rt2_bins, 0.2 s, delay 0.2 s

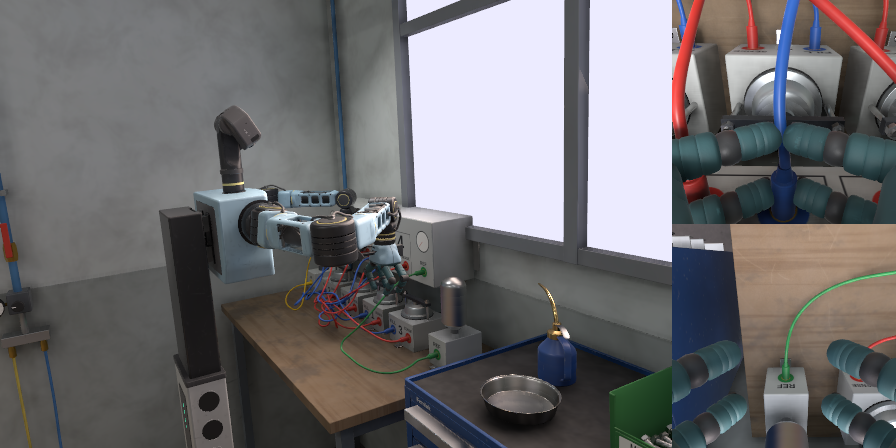R 340 -313 255, -2 0 -100, 0 100 0, 46, tips 19 -31 115, 19 31 115, -19 31 115, -19 -31 115. L 527 227 222, 6 0 -100, -1 100 0, 0, tips 19 7 107, 19 -9 107, -19 -12 107, -19 12 107. Base. Camera -325 -1436 674, 42 89 -17, 90 -44 -7

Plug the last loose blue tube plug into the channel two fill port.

0 130 128 127 128 128 128 151 128 128 128 128 128 128 128 128 128 128 128 128 129 128 127 128 128 128 202 128 137 131 128 116 133 128 118 133 128 138 133 128 128 128
